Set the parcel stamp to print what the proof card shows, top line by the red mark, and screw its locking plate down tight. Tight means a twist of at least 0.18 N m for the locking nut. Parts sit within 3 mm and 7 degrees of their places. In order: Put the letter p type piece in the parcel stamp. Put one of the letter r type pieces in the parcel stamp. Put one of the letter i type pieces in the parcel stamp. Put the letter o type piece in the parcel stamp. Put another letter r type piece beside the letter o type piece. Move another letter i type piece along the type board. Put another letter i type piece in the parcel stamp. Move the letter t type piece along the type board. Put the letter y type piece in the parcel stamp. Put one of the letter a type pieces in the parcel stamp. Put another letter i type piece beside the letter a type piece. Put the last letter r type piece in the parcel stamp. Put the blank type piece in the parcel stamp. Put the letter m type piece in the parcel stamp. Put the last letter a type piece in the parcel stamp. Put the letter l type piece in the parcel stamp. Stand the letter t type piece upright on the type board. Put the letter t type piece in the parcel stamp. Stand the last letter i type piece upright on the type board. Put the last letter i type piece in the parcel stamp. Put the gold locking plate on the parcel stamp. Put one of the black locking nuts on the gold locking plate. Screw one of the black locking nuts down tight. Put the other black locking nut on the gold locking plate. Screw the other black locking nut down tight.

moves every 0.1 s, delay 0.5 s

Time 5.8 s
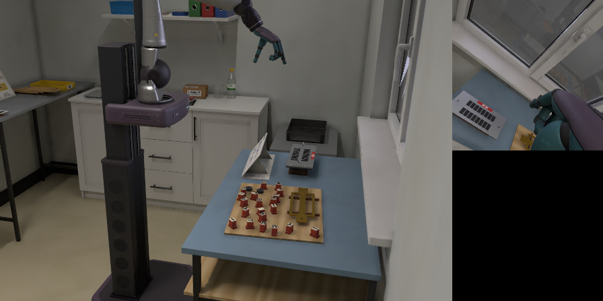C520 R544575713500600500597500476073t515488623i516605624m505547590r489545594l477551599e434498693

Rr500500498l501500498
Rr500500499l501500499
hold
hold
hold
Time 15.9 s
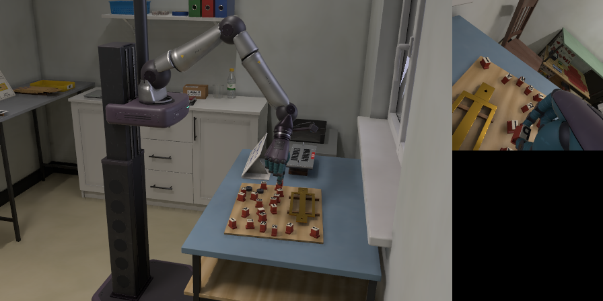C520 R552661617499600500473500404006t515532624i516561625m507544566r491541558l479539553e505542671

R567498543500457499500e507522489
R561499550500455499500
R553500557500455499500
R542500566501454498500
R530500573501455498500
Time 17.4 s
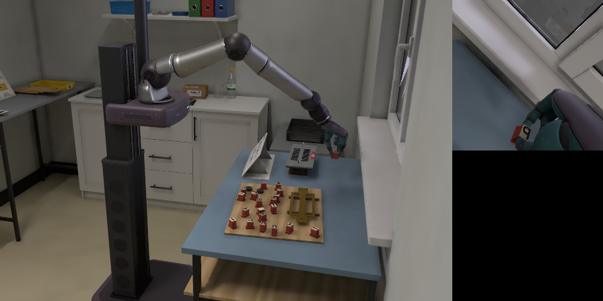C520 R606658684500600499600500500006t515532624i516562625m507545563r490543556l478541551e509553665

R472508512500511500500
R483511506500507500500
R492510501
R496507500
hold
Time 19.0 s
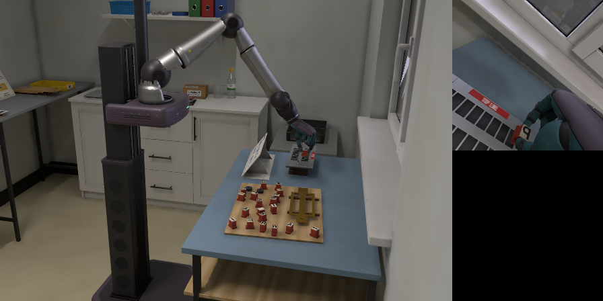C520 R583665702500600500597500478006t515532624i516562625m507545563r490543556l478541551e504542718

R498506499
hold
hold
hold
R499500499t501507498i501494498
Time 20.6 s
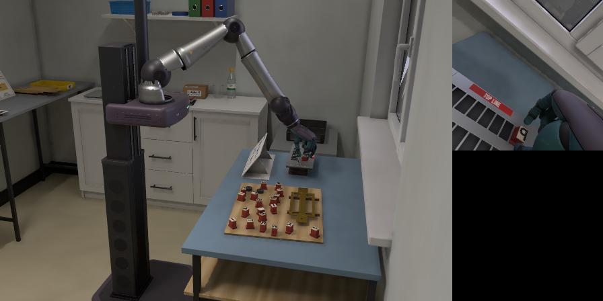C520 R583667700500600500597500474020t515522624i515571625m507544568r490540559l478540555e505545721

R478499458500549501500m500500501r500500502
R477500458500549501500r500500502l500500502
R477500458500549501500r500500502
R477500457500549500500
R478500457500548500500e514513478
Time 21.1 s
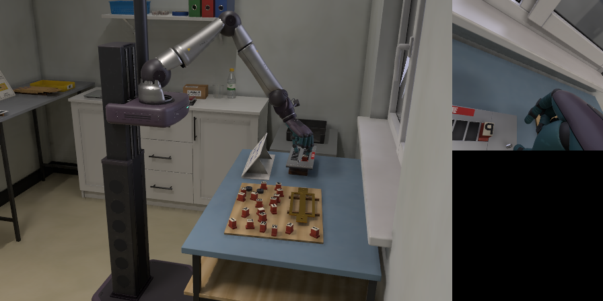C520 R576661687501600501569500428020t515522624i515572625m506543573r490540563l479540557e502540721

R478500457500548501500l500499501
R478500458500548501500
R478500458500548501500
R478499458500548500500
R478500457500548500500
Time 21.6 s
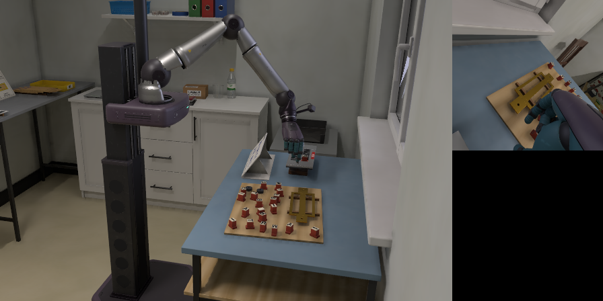C520 R567661669501600500504500400020t515522624i515572625m506543574r490540566l478540559e506544716

R477501457500548500500
R478502458501548500500
R478504458501548500500
R478506457501548500500
R478511457501548500500
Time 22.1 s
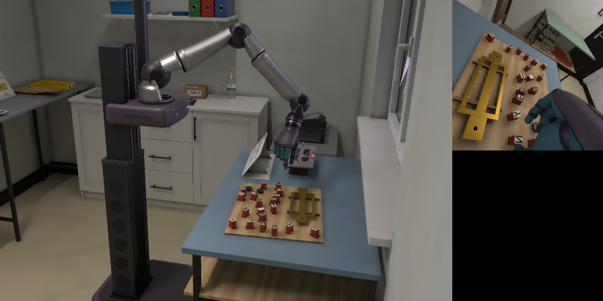C520 R559661653501600500443500418020t515522624i515572625m506543574r490540566l478539560e511550706

R478516459501546500500
R481524464501540500500
R484530472500532500500
R490529482500521500500
R494523491500511500500
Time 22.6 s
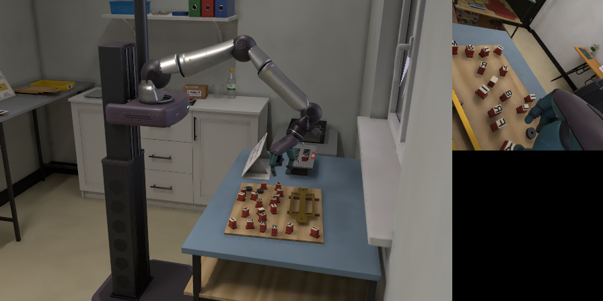C520 R549664633500600500402500483020t515522624i515572625m506543574r490540566l478539560e516562682

R497513497
R498506499
hold
hold
hold
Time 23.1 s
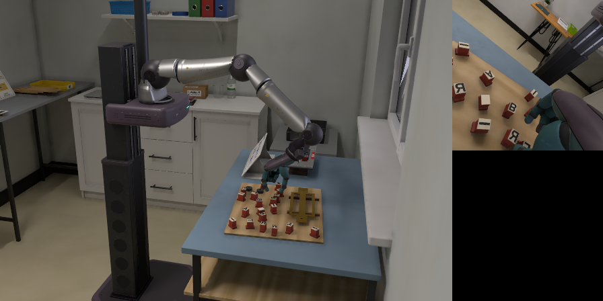C520 R544675622500600500403500526020t515522624i515572625m506543574r490540566l478539560e515576665

R499509500t500503500i500496500
R499518501t501516497i502483496m500500498r500500498l501501498
R498518501t500505499i501494499m500501500r500499500l501500499
Rt501518495i502482495m500500498r500500498l501501498
Rt500495502i499506502m500500502r500500501l500500501
Rt499493502i498508502
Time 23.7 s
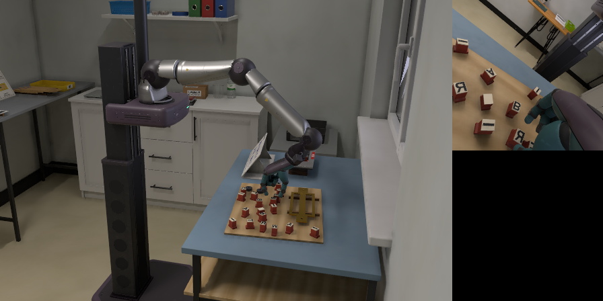C520 R544677621500600500404500527020t515522624i515572625m506543574r490540566l478539560e515577664

Rt500492502i499509502
R499500500t500496501i500504501
Rt500499500i500499500
Rt500508500i500493500
Ri500493499
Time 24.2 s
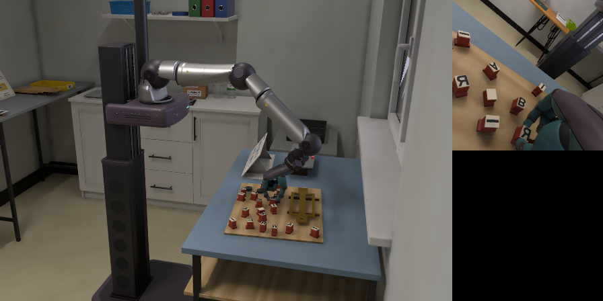C520 R543681622500600500404500527009t515529624i516564625m506543573r490540565l479539559e515581664

Ri500494500
Rt500504499i500494499m500500499
Rt501508497i502490497m500500498r500500498l500500498
Rt501512496i502487496m500500497r500500497
R499498500t501509497i502491497m500500497l501500497
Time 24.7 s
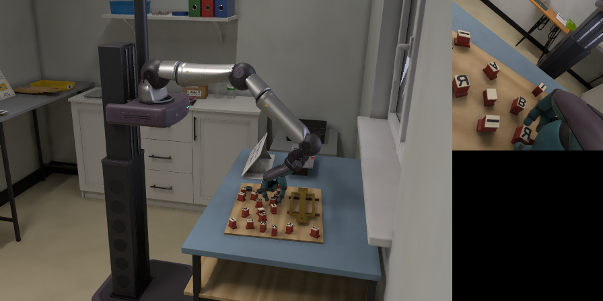C520 R543682622500600500404500527010t515529625i515565626m506543574r490540566l479539560e515581664

R499490500t501512497i501490497m500500497r500500497
R501479501500499500500t501513496i502488496m500500497r500500497l501501497
R510463506500492500500t501514496i502487496m500500497
R522451514500482500500m500500497r500500497l500500498
R537452523500470500500t501512496i502488496m500500497l500500498
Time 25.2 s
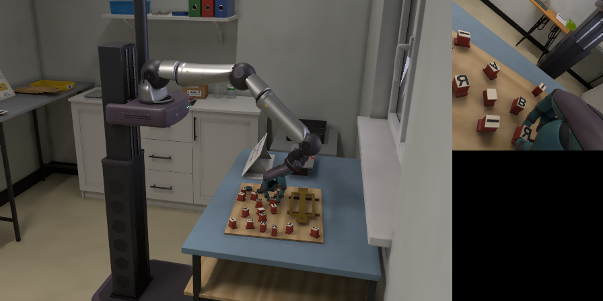C520 R543682622500600500404500527006t515531624i516561625m506543572r490540563l479539557e515581664

R548460530500461500500t501511497i501488496m500500497r500501497l500500498
R553473535500455500500i501489496m500500497l500501498
R554481537500453500500t501510497m500500497l500501498
R551487537499452500500i502490497m500501498r499501499
R548490538499453500500t501512497i502489497r499501499l500501499
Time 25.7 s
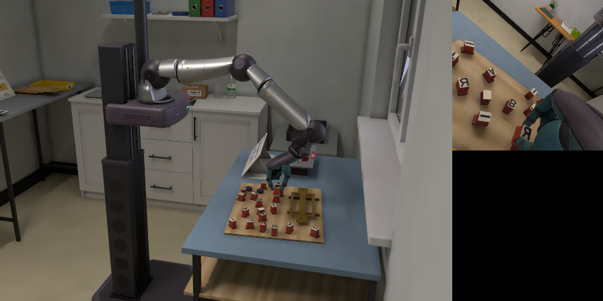C520 R550667625500600500400500510006t515532624i516561625m506544567r490540559l479540554e516572670

R544493539500452500500t502514496i502487496m500501499
R540495540500452499500r500501499
R535497540500452499500t501512497
R529499541500453499500t501511497i502488496r500501499e493478536
R524499543500453500500t501510497i502489497e489474533
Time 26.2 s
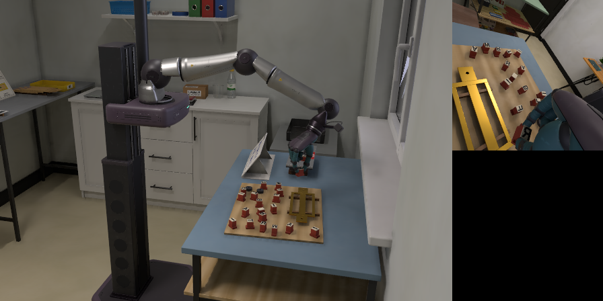C520 R572659640500600500417500445007t515531624i516561625m507544563r490542557l478541551e519571688

R518499544500453500500t501509497i501490497
R512499545500452499500t501509498i501491498
R507499547500452499500t501508498
R502499548500452499500t501509498
R498499548500453499500t501507498i501492497
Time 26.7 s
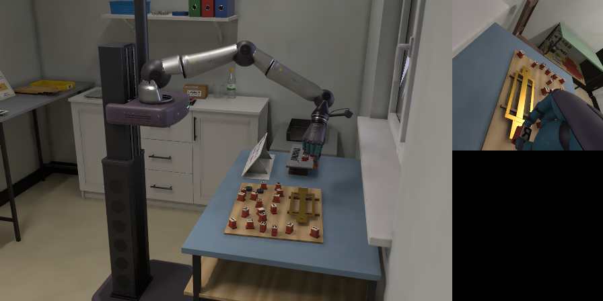C520 R588658658500600500473500404007t515531624i516561625m507545563r490543556l478542551e517564704

R493499549500453499500t501505499i501494498m500500501r500500501
R489499550500453500500t500504499i500496498m500500502r500500502l501499501
R486500551500453500500t500505499i501495499m500499503r500499503l501499502
R484501550501454500500t500508498i501493498m500500502r500500501
R484505546501458500500t501511497i502489497m499500500
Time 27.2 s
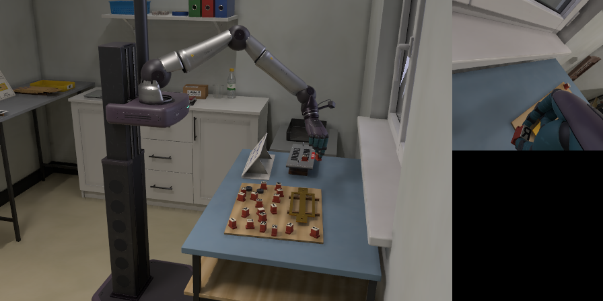C520 R592658676500600500536500407007t515531624i515562626m507545563r490543556l478542551e511553714

R486509539501464500500m500501499r500501498l500501499
R490512525501476499500m500501498
R494513513t501509498i501490497
R497509504501496500500l500500499
Rt501508498i501491498r500500499
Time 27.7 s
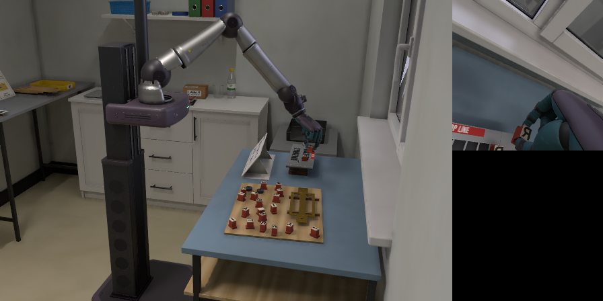C520 R587658697499600499587500451007t515531624i515562625m507544565r490542558l479541553e504541719

Rt501508498i501492498
Rt501507498i501493498
Rt500505499i501495499m500499501r500500501l501500501
Rt500504499i501496499m500499503r500499502l501499502
R499503499t500503499i500497499m500499504r500499503l501499503
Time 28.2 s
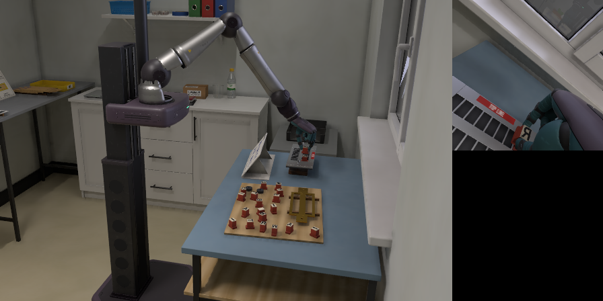C520 R584663706500600500597500477007t515531624i515561625m507545563r490543556l478542551e503541720

R500509499t500502499i500497499m500499504r500499504l500499503
R500514499m500500504l500499503
R500515500t500505499i500495499r500499503
R499512500t501509498i502491498m500500501r499500500
R499510499t501513497i502488496m500500497r500501497l500501498
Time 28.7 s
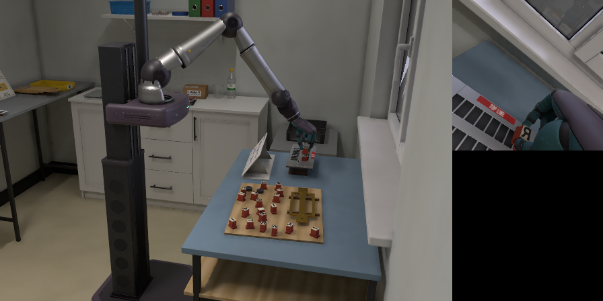C520 R584663706500600500597500477007t515531624i516562626m507544566r490542558l479541553e504541719

R499508499t501511497i502489496r500500497l501501498
R499508499t501509498i501491497m500500497r500501497l501501498
R499506499t501507498i501493498m500500497r500501498l500501498
Rt501508498i501492498m500501498
Rt500508498
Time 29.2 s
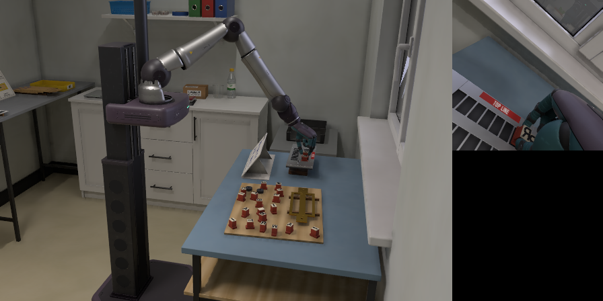C520 R585669706499600500597501477007t515531624i516562626m507544569r490541561l478540556e505546721

Rr500500499
hold
Rt501508498i501494498
Rt500505499i500496499
Rt500502500i500498500
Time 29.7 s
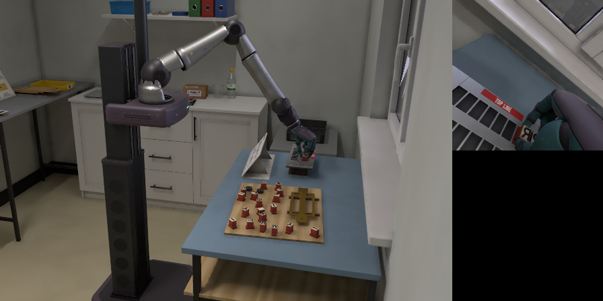C520 R585671706500600500597500477007t516530624i516561625m507545564r490543557l478541552e506549723

Rt500499500i500501500
R498499499t500497500i500503500
R498497500t500495500i500505500
R498491500t500492500i500510500m500501503r500499502l500500502
R498485498t500494500i500508500m500499507r500498506l500500503
R490476489t500497500m499500506l500499504
R479472477500502500500m499499505
R463477460500504500500m500499504r500500502l501498504
R450487447500506500500m500500502r500500502e486484507
R443495438500507500500m500500502r500500502l501499503e491493510
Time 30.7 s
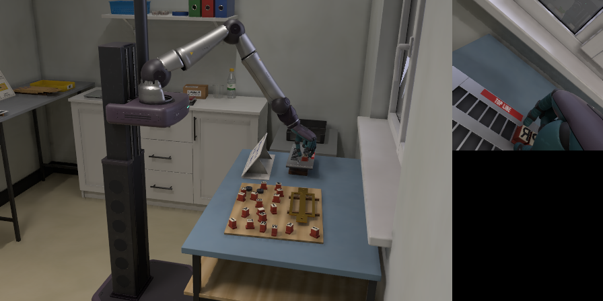C520 R585670706500600500597500476019t515523625i515569626m507545566r490542558l478541553e506548723

R440498436500507500500r500500502e496497506
R440499435500507500500
R440500435500507500500m500500501
R440500435500508500500
R439500435500508500500e512505476
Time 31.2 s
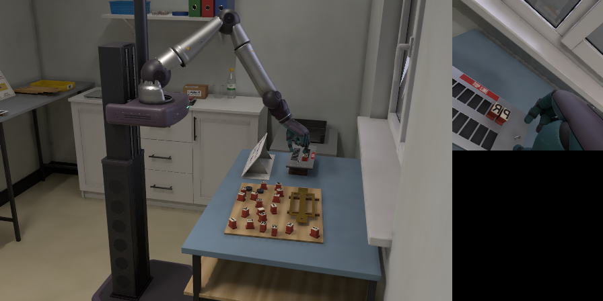C520 R570662690500600500596500471021t515522625i516572626m506544573r490540564l479539559e500538723

R439501435500507500500e515508470
R440503435500507500500e518513464
R441509436500507500500e522520457
R444516440500507500500e524529452
R453527451500506501500e524538454
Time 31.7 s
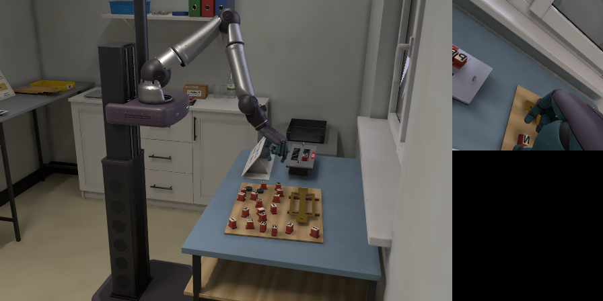C520 R545661662500600500592500461021t515522625i516572626m506544574r490540566l479539559e502538717

R466534464e522544462
R479532478500502500500
R489525489
R495514496
hold
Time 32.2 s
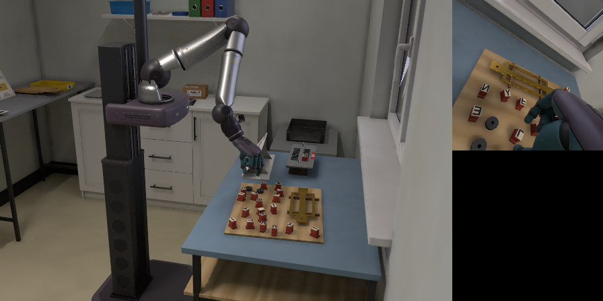C520 R523665638500600500588500452021t515522625i516572626m506544574r490540566l479539559e509544704

hold
R499500500
hold
hold
R499510500t500505499i500497499
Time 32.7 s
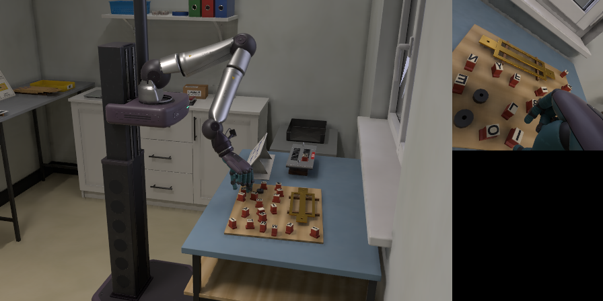C520 R516676631500600500587500450021t515522625i516572626m506544574r490540566l479539559e516558692

R499518500t501515497i501486497m500500498r500500499l500500498
R499518500t500506499i500495499m500500499r499500500l500500499
Rt501514496i501486497m500500498r500500498l500500498
Rt499494502i499505502m500500501r500500501l500500501
Rt499492502i499506502
Rt499491502i499507502m500500502
Rt500497500i500502500
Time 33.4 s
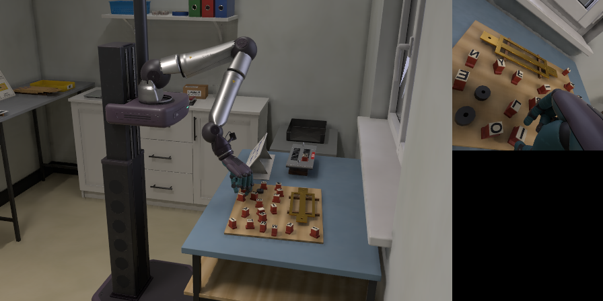C520 R516680631500600500587500450009t516530623i516565624m506544573r490540565l479539559e517561692

Rt500507500i500494500
hold
R500500499i500494500
Rt500504499i500495499
R499495499t500502499i500497499
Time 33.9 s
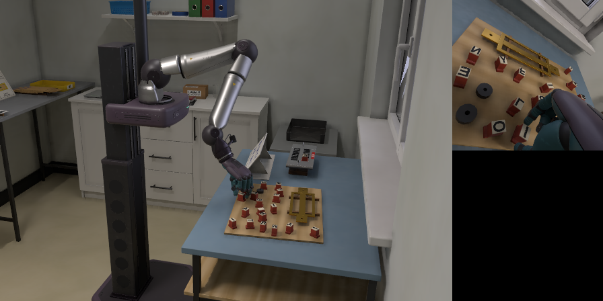C520 R516682631500600500587500450018t515524625i515570626m506543574r490540566l479539559e517564691

R499486500e497488505
R502471504e492472512
R508455511500499500500t501504499i501496499e484453521
R519448523500498500500t501509498i502491498m500500498r500500498l500500499
R530452536500496500500t501514496i502486496m500500497r500500497l501500497
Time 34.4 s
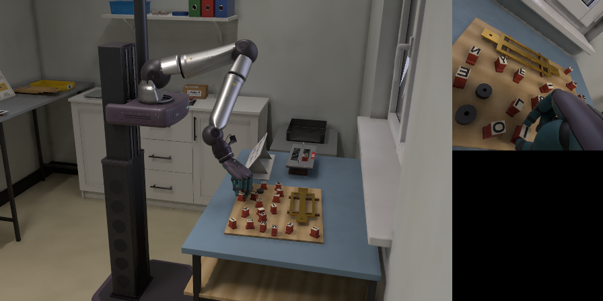C520 R516682631500600500587500450008t515531625i515563626m506543574r490540566l479539559e517564691

R540464548500495500500t501514496i502485496m500500497
R546475554500494500500t501513496i501487496m500500497r500500497l501501497e471465544
R549484558500494500500t501511497i501489497m500500497r500500497l501500498e475477542
R550491559500494500500t501508498i501492498m500500497l500500498e480486537
R551495559500494500500t501506498i501494498m500500497r500500497l500500498e483491531
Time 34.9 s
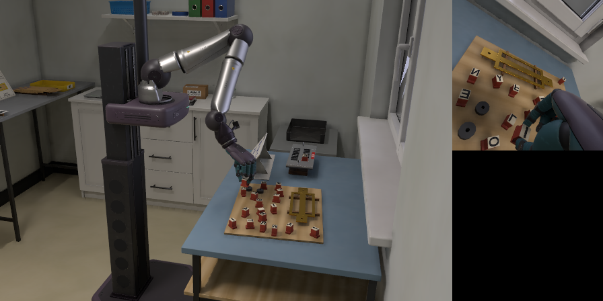C520 R522665637500600500588500452006t515531624i516562625m506544573r490540564l479539558e510545701

R551498559500494500500t501505499i501495498m500500497r500501498e487495525
R550499559500493500500t501504499i501496499l500501499e490498520
R550499560500493500500i500497499m499500500r499501500l500501501e493499514
R550499560500493499500t501508498i501494498m500500501e497501509
R551499560500494499500i501493498m500501500l500501500e500502503
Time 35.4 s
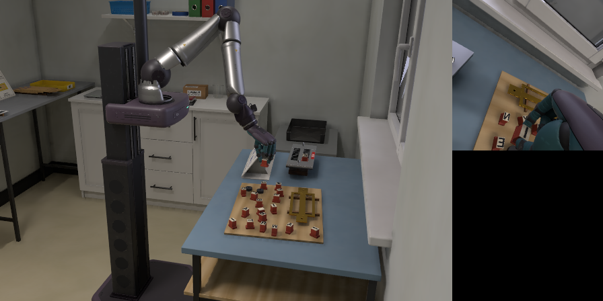C520 R542658661500600500591500460006t515531624i515562626m507544568r490540560l479539554e500535717

R550499559501494499500m500500499r500501499e505504498
R550499558501494500500t501510497i501490497m500501498r500501498l500500498
R546501553500494500500m500500497r500501498l500500498
R540506547500495500500r500501498
R529510534m500500498r500501498l500501498
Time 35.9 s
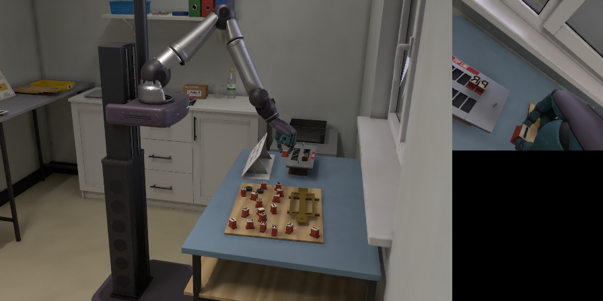C520 R562658684500600500595500468007t515531624i516562625m506544567r490541560l478541554e497534723

R516513520500498499500
R506511508
hold
hold
R499500499
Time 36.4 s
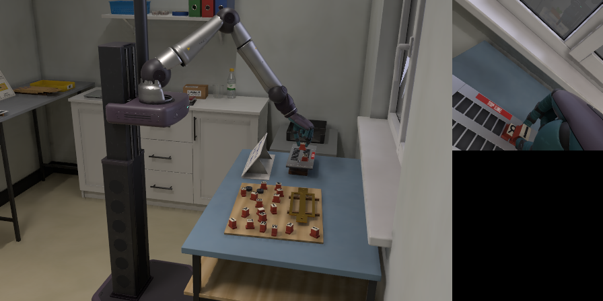C520 R583659708499600500597501476006t515532624i515562625m506544564r490542557l478541552e501537720

hold
hold
R499506499
R499512498500499500500
R499516499
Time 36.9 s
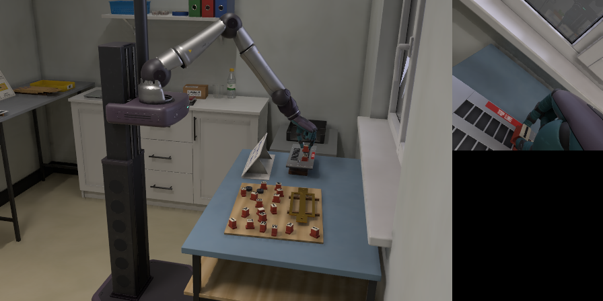C520 R585663711500600499597500477007t515532624i515562625m506545563r490543556l478542551e503542723

R500514499
R499511499
R499508499
R498508499
R499507499
R499505499
